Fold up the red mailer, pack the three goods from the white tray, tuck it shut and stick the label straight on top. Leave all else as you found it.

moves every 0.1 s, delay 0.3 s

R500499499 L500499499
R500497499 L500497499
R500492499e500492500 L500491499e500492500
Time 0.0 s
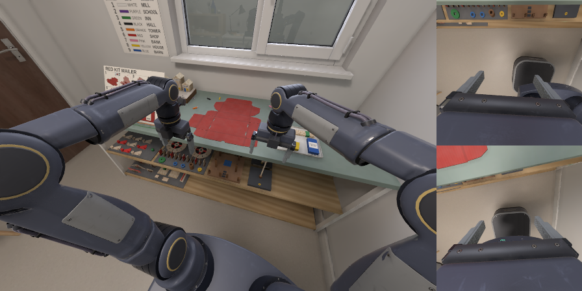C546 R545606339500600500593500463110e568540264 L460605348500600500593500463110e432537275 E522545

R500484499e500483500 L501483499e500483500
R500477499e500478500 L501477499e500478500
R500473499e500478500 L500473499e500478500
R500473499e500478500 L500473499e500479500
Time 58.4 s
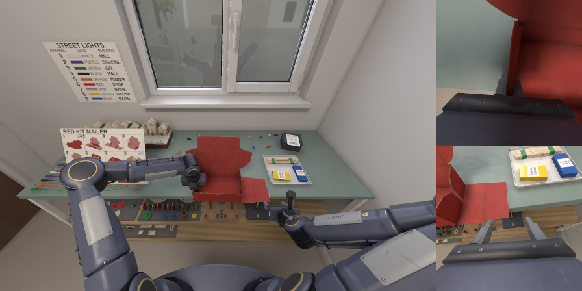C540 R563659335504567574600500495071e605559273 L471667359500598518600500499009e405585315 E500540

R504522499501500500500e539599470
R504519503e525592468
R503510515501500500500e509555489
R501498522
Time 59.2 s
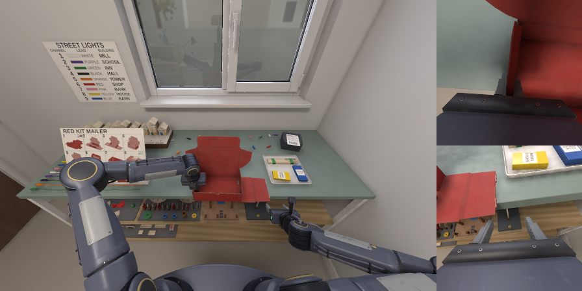C540 R569673341504565576600500495071e633611261 L470666360500598518600500499009e404585315 E500540

R478461501493500500500
R473465501491500500500
R469469502489500501500
R466474505486500501500
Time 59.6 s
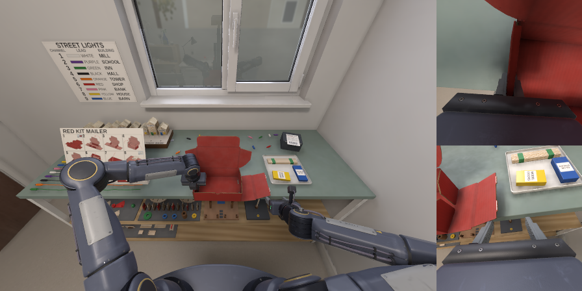C540 R567661342504566575600500495070e629594265 L470666360500598518600500500009e405585315 E500540

R465479509485500501500e475479535
R466484513484500501500e479491540
R471490516484500501500e480501541
R474494516484500501500e481507540
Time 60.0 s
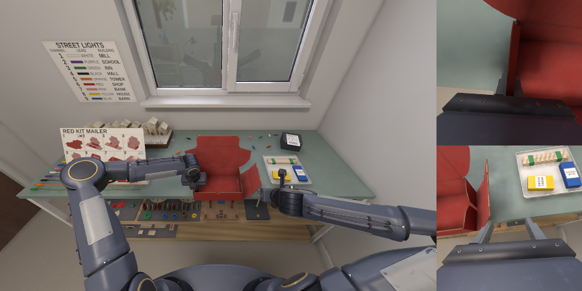C540 R554646343504578562600499495070e617574274 L471666360500598518600500501009e405585315 E500540

R473497515486500501500e480509540
R472500513488500501500e478510538
R471505508490501502500e479511533
R472510504490501502500e481512529
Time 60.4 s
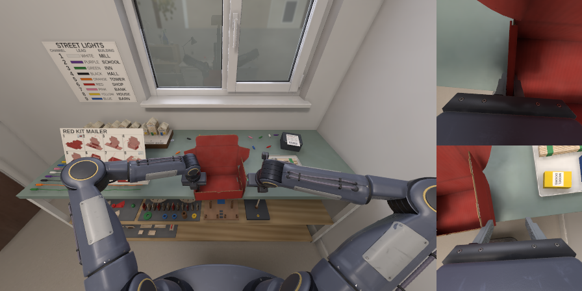C540 R542641348503590544600499495070e608573291 L471667360500598518600500502010e405585315 E500540

R479513503492501501500e484513525
R484516502494501501500
R490517502496501501500
R495517503497500501500
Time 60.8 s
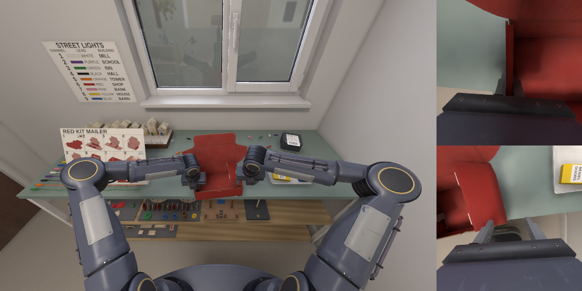C540 R531643352502597526600499496070e600577305 L470667360500598518600500502011e405585315 E500540

R498517504498500501500
R499519505498500500500
R500523507e498516510
R502525508e500518509
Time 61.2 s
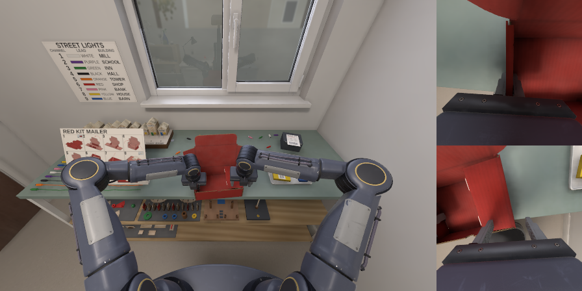C540 R526650353501598519600500495070e596582311 L471667360499598518600501502010e405585315 E500540

R503522510
R503516509
R502510506
R502507502
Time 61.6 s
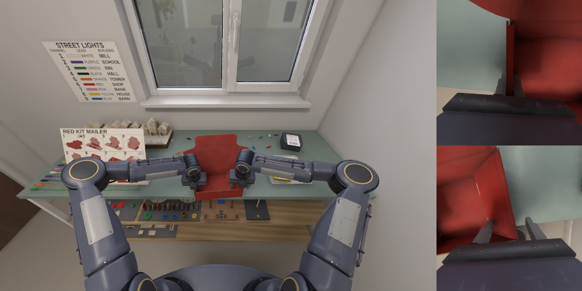C540 R526659356501599517600500496071e595588315 L471667360499598518600501502010e405585315 E500540

R501503500
hold
hold
R500500499500500500460
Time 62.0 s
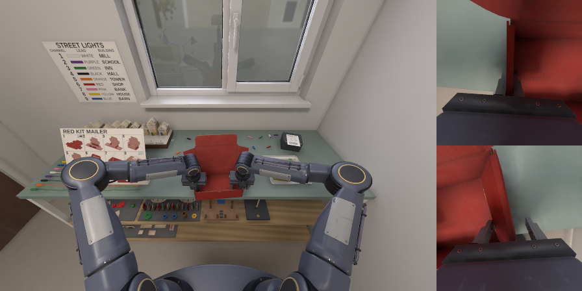C540 R526664359501599517600500496071e595591316 L471667360499598518600501502010e405585315 E500540

R500500499500500500460
R500500499500501500460
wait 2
R501499500500500499460
R501499500501500499460
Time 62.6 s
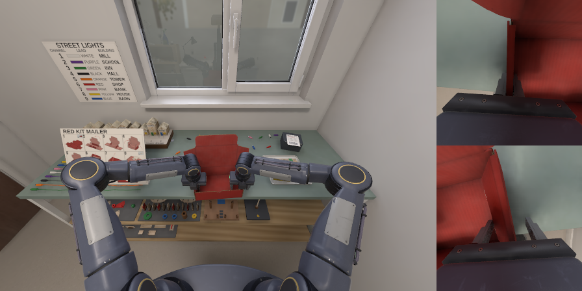C540 R526665359501599517600500496071e595591316 L471667360499598518600500501010e405585315 E500540

R504500501501500499469
R503501501500501499500
hold
R498502500
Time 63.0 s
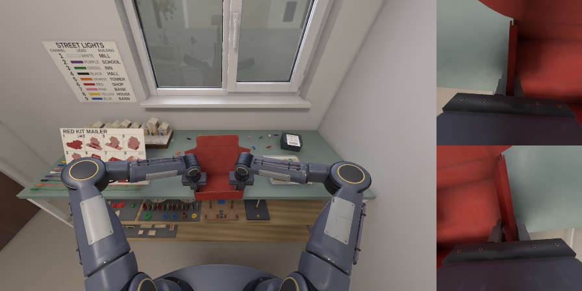C540 R526665359500599517600500496028e595591316 L471667360500598518600500501010e405585315 E500540

R497507500
R497513500
R497517500
R497520500
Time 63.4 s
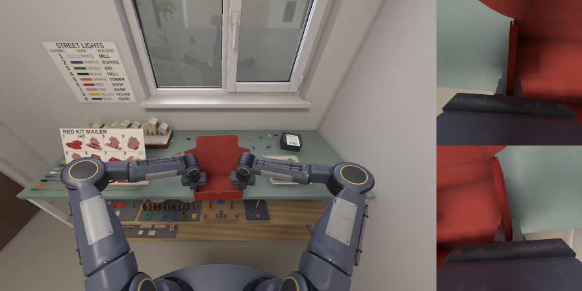C540 R527664359500598518600500496011e596591316 L471667360500598518600500502009e405585315 E500540

R497520500e497513507
R497518500
R497515499
hold
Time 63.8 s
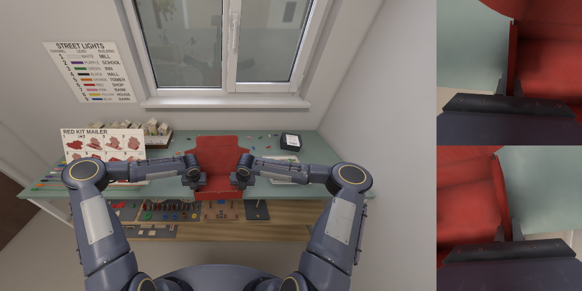C540 R527666360500598518600500497011e596592317 L471667360500598518600500502009e405585316 E500540

hold
R497508499 L500504496
R497502500 L500500498
R497500505499500499500 L500499505
R499500510499499499500 L501499514
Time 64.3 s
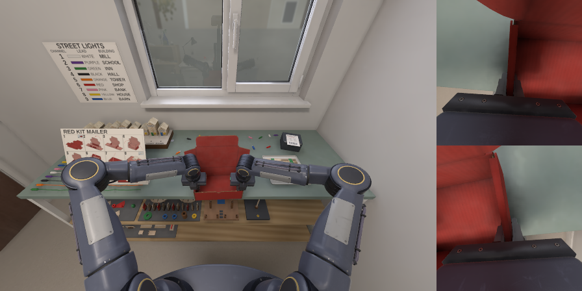C540 R527667360500598518600500496011e596593317 L471667360500598518600500502009e405585316 E500540

R500499513500498499500 L503499518e506509509
R500500512500498499500 L502499518
R500504507 L501500511
R500508502500499500500 L502502503
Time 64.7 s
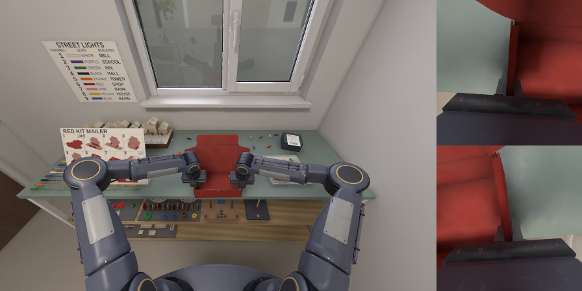C540 R527667362500599517600500498010e595593317 L471667364500598517600500500009e406585315 E500540

R500509499 L502502499
hold
hold
L502501499500500500511
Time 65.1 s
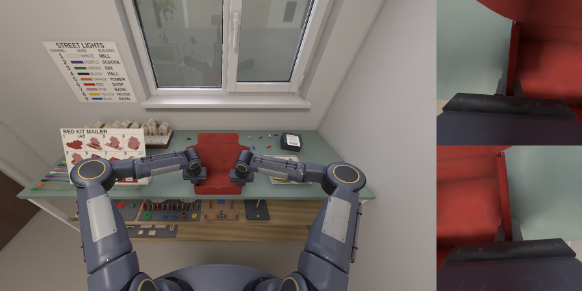C540 R527667365500598517600500500009e594594318 L471667368500598518600500500009e407588318 E500540

L502500499
L502497499
L502491500
L502476504
L500463507e502488495
L499456504499500496500
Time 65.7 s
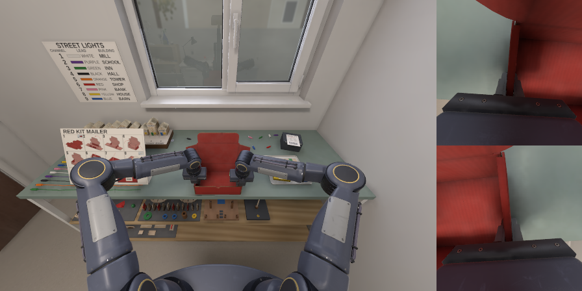C540 R527667365500598517600500500009e594594318 L471667368500598518600500500010e407588318 E500540

L497459500497500492500
L489469503497500487500
L483482508496501484500
L478487511496501483500e473520489
